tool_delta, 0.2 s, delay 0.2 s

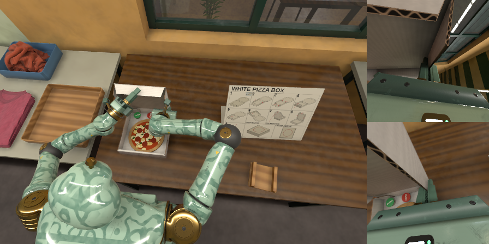R -102 863 485, 11 65 75, 99 0 -15, 3. L -222 708 490, 70 -23 68, -3 -95 -30, 2. Base. Camera 997, -3 90 43, 100 3 0

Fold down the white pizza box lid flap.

R500500500500500500502 L499500501499501501516 B500500500
